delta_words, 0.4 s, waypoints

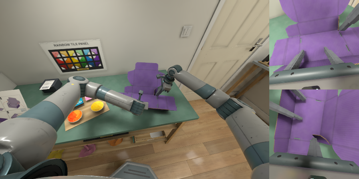R 190 606 528, -25 96 9, 10 -6 99, 0. L 34 634 461, 8 75 66, 99 0 -11, 90. Base. Head 9 46. Camera 653, 0 72 70, 100 0 0

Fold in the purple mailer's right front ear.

R right 70 down 10 near 30 tipaway 1 tipleft 4 open 1 L down 8 tipnear 1 open 1 B500500500 E499500
